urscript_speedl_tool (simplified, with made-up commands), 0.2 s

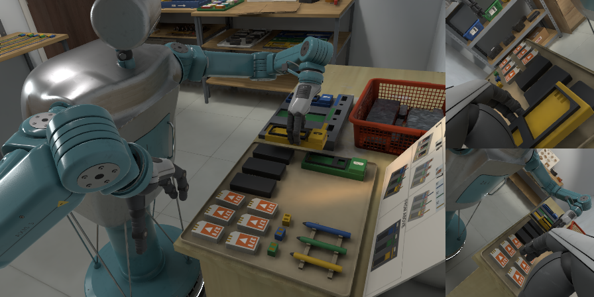R -132 365 389, -1 100 0, 33 0 95, 96, tips 15 -12 123, 21 106 124, 4 106 125. L 163 485 807, 1 100 0, 44 -1 90, 52, tips 15 -13 124, 22 -79 126, 4 -80 125. Base. Camera 1317, -5 54 84, 100 9 0

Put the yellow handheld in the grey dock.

right: speedl(in_tool([0.000, 0.000, 0.000, 0.00, 0.00, 0.00]), a=5)
right: rq_move(0)
right: set_thumb([0.000, 0.000, 0.000])
right: set_index([0.000, 0.000, 0.000])
right: set_middle([0.000, 0.000, 0.000])
left: speedl(in_tool([0.095, 0.198, 0.002, 0.00, 0.00, 0.00]), a=5)
left: rq_move(157)
left: set_thumb([0.000, 0.000, 0.000])
left: set_index([0.000, 0.000, 0.000])
left: set_middle([0.000, 0.000, 0.000])
set_base([0.000, 0.000, 0.00])
